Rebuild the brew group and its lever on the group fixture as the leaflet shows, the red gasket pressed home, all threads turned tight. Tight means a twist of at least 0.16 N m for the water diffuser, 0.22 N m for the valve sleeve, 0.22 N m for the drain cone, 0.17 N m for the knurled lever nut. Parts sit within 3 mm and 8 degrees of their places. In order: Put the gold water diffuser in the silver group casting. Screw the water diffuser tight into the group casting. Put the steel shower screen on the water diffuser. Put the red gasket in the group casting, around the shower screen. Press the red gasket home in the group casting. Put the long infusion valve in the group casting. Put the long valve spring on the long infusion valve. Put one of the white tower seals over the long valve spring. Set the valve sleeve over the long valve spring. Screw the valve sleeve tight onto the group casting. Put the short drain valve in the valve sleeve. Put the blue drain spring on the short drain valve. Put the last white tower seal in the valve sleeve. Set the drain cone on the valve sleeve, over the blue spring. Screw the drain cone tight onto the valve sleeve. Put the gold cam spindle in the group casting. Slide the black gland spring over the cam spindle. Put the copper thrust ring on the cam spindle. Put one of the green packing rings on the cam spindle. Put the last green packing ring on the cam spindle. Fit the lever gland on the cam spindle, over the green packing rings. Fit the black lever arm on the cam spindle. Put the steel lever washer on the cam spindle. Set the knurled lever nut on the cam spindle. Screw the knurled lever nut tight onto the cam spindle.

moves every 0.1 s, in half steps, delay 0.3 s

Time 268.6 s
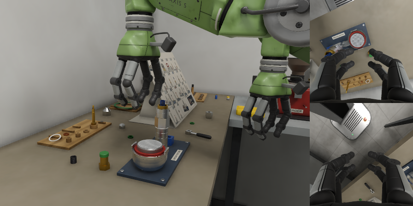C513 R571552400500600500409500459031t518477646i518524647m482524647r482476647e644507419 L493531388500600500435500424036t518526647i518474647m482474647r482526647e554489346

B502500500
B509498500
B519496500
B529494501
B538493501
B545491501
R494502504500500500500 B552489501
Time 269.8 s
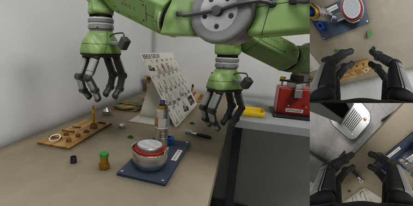C513 R548552414500600500409500459031t518477646i518524647m482524647r482476647e620507434 L469531402500600500435500424036t518526647i518474647m482474647r482526647e531489361

B548490501
B541492501
B533493501
B524495501
B515497500
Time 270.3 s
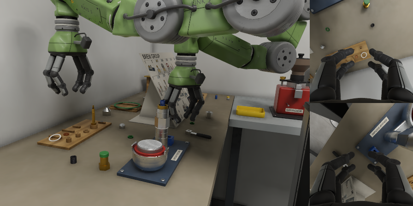C513 R521552431500600500409500458031t518477646i518524647m482524647r482476647e596507449 L442532418500600500435500424036t518526647i518474647m482474647r482526647e507489376

hold
hold
hold
hold
hold
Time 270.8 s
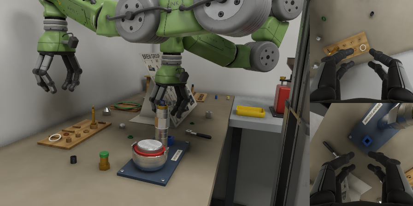C513 R513552435500600500409500458031t518477646i518524647m482524647r482476647e586507456 L435532423500600500435500424036t518526647i518474647m482474647r482526647e497489381

hold
hold
hold
hold
hold
